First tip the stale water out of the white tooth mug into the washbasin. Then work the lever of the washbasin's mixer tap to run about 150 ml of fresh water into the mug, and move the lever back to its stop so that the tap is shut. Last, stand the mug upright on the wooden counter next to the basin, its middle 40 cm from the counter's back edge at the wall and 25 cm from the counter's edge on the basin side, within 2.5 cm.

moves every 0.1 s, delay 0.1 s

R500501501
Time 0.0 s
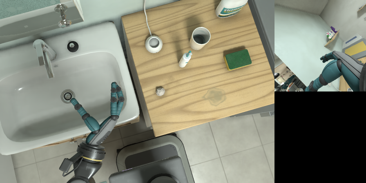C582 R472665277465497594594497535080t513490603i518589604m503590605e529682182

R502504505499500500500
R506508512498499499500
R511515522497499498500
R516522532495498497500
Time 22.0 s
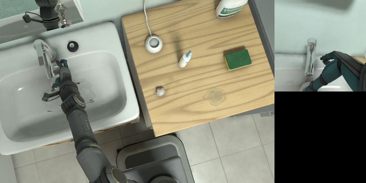C582 R418773311442580514520497598080t513490603i518589604m503589605e477701220

R492476498497503498500
R495484499498502498500
hold
R499498500
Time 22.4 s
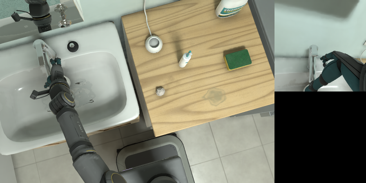C582 R415764310445583513524500597080t513490603i518589604m503589605e477699217

hold
hold
hold
R493500498
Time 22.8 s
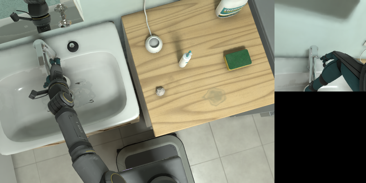C582 R415764310446583513524500597080t513490603i518589604m503589605e477700217

R486499496
R485497496
R489494498e499502501
R493489501
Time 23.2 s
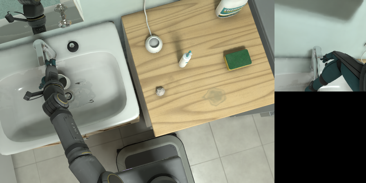C582 R410763309446583513524500597080t513490603i517589604m503589605e475701216

R494485504i501500500
R494484506
R494485507
R494488506i503498501
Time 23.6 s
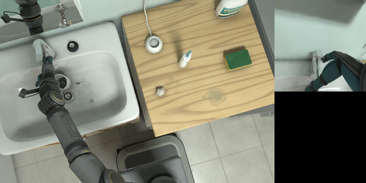C582 R409758311446583514524500597080t513490603i516591603m503589605e476701217

R494492503i503497501
Ri504496502
R498498500i504496502
R505494500
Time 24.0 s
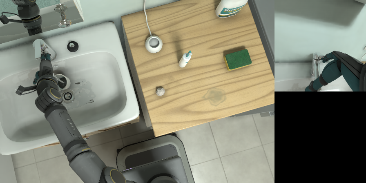C582 R408755312446583514525501597080t513490603i515591603m503589605e476702219

R512490500i505495502
R515484501i505496502
R513482502i505497501
R507481502500500500500i503499500
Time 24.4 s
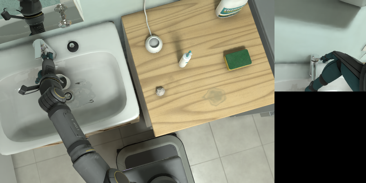C582 R412751312445583513524500597080t513490603i519587605m503589605e478699218

R502481501i499502499
R495484499i497505499
R488489499
R479497503
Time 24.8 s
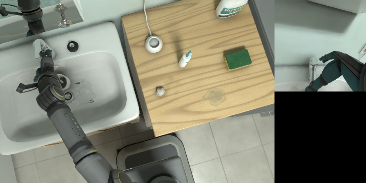C582 R411744312445583513524500597080t513490603i518587605m503589605e480697218

R474504509
R478507511
R487506508
R495503504
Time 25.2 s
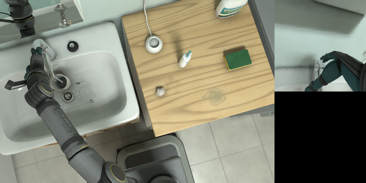C582 R403745316446583513524500597080t513490603i518589604m503589605e475704223

hold
hold
R500501500
hold
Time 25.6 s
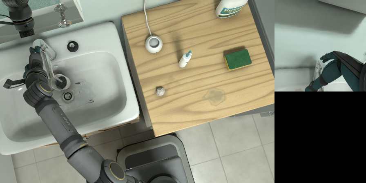C582 R403745316445583513524500597080t513490603i518589604m503589605e475705224

hold
hold
R501502499
R502504496
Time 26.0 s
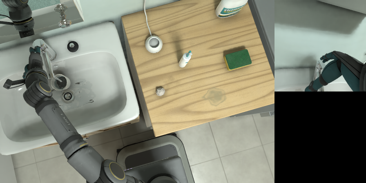C582 R403746316445583513524500597080t513490603i518589604m503589605e475705223

R503507493
R504510490
R504513489
R503515489
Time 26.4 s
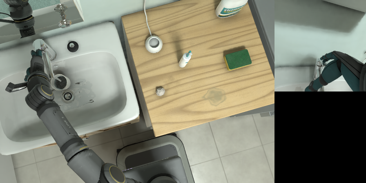C582 R404748313445583514524500597080t513490603i518589604m504590605e475703220

R503517489
R503516492
R502514495
R501509498m500498500
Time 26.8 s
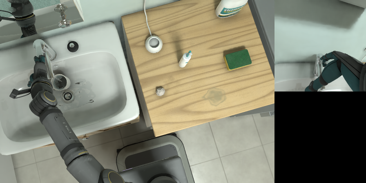C582 R404753309445582514524500597080t513490603i518589604m504590605e475702217

hold
Rm498498501
hold
Rm497497501
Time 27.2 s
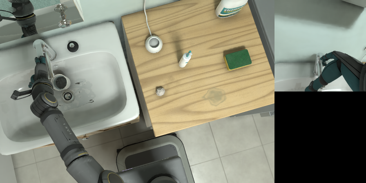C582 R405754309445582514524499597080t513490603i518589604m505591605e475702217

Rm497496501
hold
R501503500m497496501
R506498501m496496501
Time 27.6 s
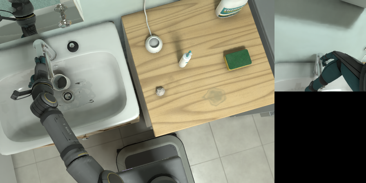C582 R405754309445583514524499597080t513490603i518589604m505591605e475702217

R512493502m496495501
R522492503
R528498504501499501500m500499500
R528519502502498501500m502502500
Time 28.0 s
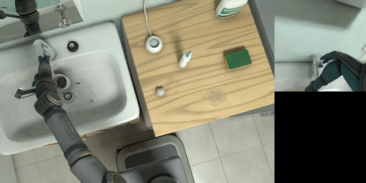C582 R411752310445582514524499597080t513490603i518589604m501587606e479698216

R524541501503498501500m502503500
R519556499504498501500
R516560498504498502500
R512561497504497502500
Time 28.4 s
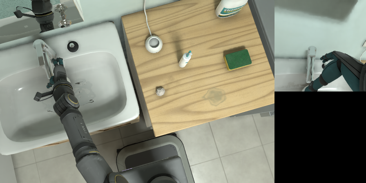C582 R418766310444581516521496598080t513490603i518589604m503589606e479697216

R509561496504497502500
R506558496504498501500
R504553495504498501500
R502544496503499501500
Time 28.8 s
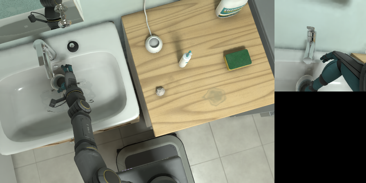C582 R421788308442579518518491598080t513490603i518589604m503589606e472705218

R502537497502499501500
R502527498502499501500
R502519499
hold
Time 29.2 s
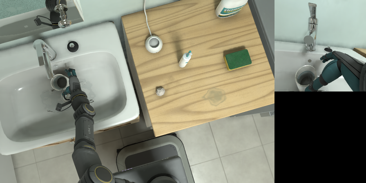C582 R421801307440578520517488598080t513490603i518589604m503589606e466715219

R500504500
hold
hold
hold
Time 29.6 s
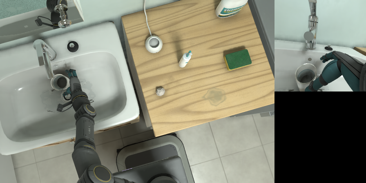C582 R421801307440578520517488598080t513490603i518589604m503589606e465716219

R495506501
R490512502
R484520503
R482524505
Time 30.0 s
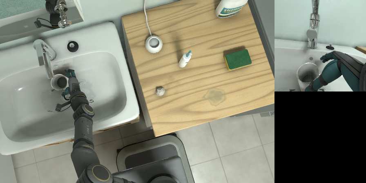C582 R419804308440578520516488598080t513490603i518589604m503589606e464718220

R482524505
R485521505
R489516504500500500500
R492512503
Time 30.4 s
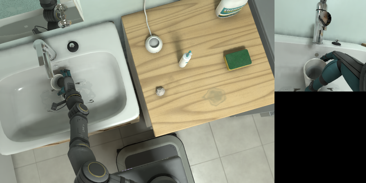C582 R412813310440578519517488598080t513490603i518589604m503589606e461729221

R496507501
R498504500
R500502500
hold
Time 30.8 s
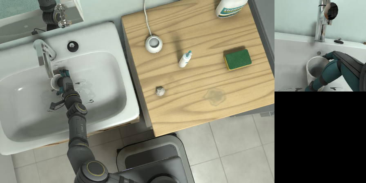C582 R411814310440578520517488598080t513490603i518589604m503589606e460731221

hold
Rt500505501i500496501m500495499
Rt500510501m500489499
Rt500512501m500489500
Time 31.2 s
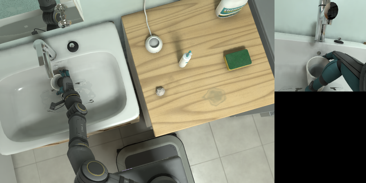C582 R411814310440578520517488598079t513494604i518587605m503585605e460731221

Rt500513500m500487500
Rt500497500m500487500
Rt500505501i500493502m500498500
Rt501519500i499484502m500496499
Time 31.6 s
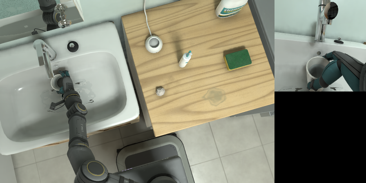C582 R411814310440578520517488598071t513497604i518584605m503577605e460731221

Rt502536497i499478502m500493499
Rt502536496i499479501m501490499
Rm501489499
hold
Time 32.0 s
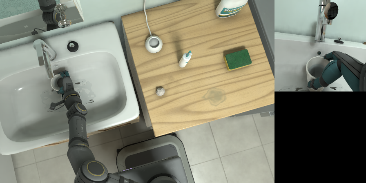C582 R411814310440578519516488598063t513502605i517579606m503577605e460731221

Rt501533496i500483501m500489499
hold
hold
R508496499498500500500e502491500
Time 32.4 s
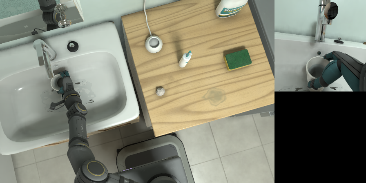C582 R411814310440578519516488598063t513502605i518578606m503577605e460731221

R516490497497501500500e506479501
R528481495496503500500
R536473493495506500500
R544467494495511500500
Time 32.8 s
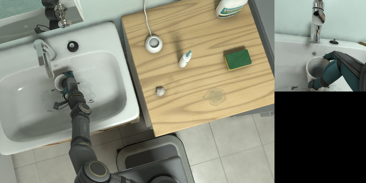C582 R419809308441579518520493598063t512502605i518578606m503577605e463721221

R549464496496516500500
R551462498497520500500
R552462499497522500500
R552462500497523500500t504533496
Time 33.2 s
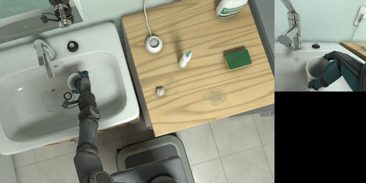C582 R438795307446579527542497591063t512502605i518578606m503577605e468708213

R552463501497523500500
R553465502498523500500
R555467503498522500500
R556469504499522500500
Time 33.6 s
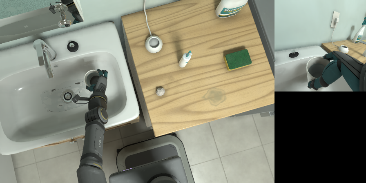C582 R458782308455580539565500576063t512502605i518578606m503577605e470703203

R557471504499522499500
R557473505500523499500
R558475506500523499500e497503495
R559477506501523500500
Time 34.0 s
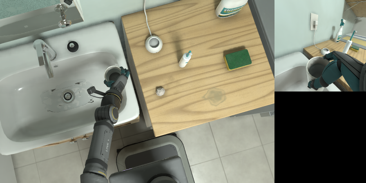C582 R479772310468581549584500555063t512502605i518578606m503577605e469703199

R560479504500523500500
R560482501500523500500
R561486499500522499500
R562491497500522499500
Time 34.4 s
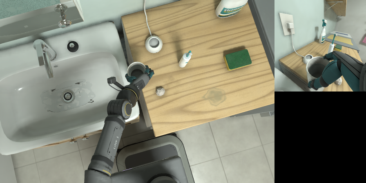C582 R499766311481581556595501532063t512502605i518578606m503577605e469704201

R563495495500522499500
R562499492500522500500
R562504489500521500500
R561508486500521500500
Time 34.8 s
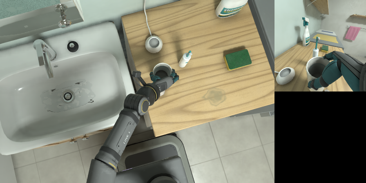C582 R522764308497581559600501505063t512502605i518578606m503577605e467707207

R560510485500520499500
R558511485500519499500
R557512485500518500500
R551514487500515500500
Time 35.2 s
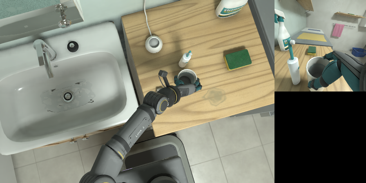C582 R547768302513581557597500477063t512502605i518578606m503577605e469710220

R543515490500512500500
R534516493500508499500t504533496i499484501
R528516495500505500500
R520514497500503500500
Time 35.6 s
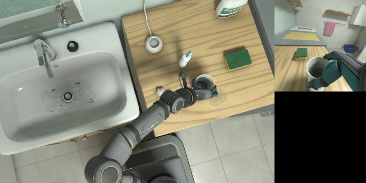C582 R560773299520581555594500466063t513502605i517578606m503577605e472712227

R514511498
R507507499
hold
hold
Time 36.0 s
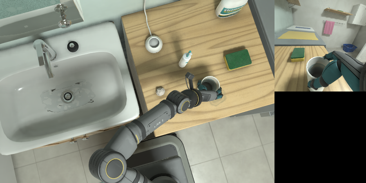C582 R565777299521581555593500464063t513502605i517578606m503577605e475712232

hold
R500501500
R500503500
R500505500
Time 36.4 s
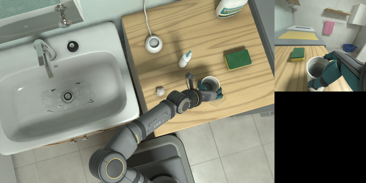C582 R565777299521581555593500464063t513502605i517578606m503577605e475712232

R500505500
R500505500
R500500500
hold
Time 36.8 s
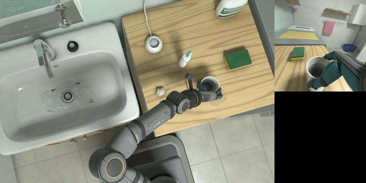C582 R565778298521581555593500464063t514503605i517579606m503577605e475713233

hold
hold
hold
Rt501533496i500484501
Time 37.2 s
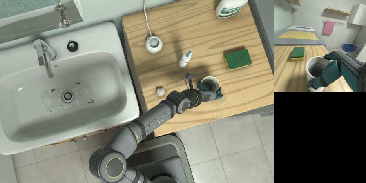C582 R565778299521581555593500464063t514503605i517579606m503577605e475713233

R501501500t501525498i500488501m500492500
Rt500509500i500496500m500497500
Rt501499500i500501500m500501500
Rt501499500m500501500
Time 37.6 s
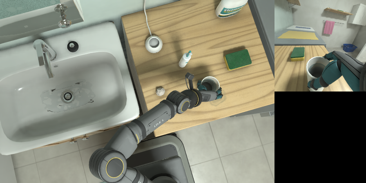C582 R565778299521581555593500464065t513501604i517579605m503578605e475713233

R500501500t501499500i500502501m500502500
Rt501499501i500502501m500502500
Rt501494500i500502500m500506500
Rt500490499i500504499m500510500
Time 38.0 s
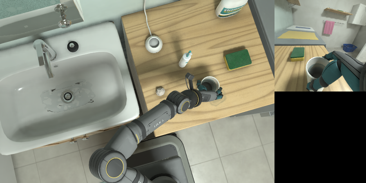C582 R565778298521581555593500464073t513497605i517586605m503580605e475713233

Rt500491498i500503499
Rt499494498i500504499
R500501500i500503499
R499495497t499500500
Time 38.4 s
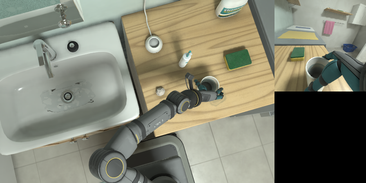C582 R565778299521581555593500464080t513487602i518589604m503589605e475713233

R498488494t500503501
R496478489i500499500
R495470485
R494465483500500499500
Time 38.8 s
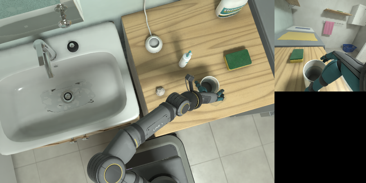C582 R563770295521581555593500464080t513489603i518589604m503589605e473709227

R494465483
R495469485
R496475487500500500500
R497482491
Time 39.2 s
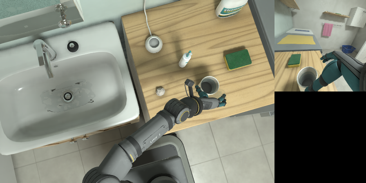C582 R561758289521581555594500465080t513489603i518589604m503589605e471706217

R498488494
hold
hold
R500501500
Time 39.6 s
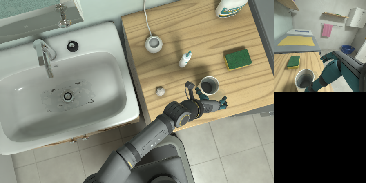C582 R561755287521581555594500465080t513489603i518589604m503589605e470705215

hold
hold
hold
hold
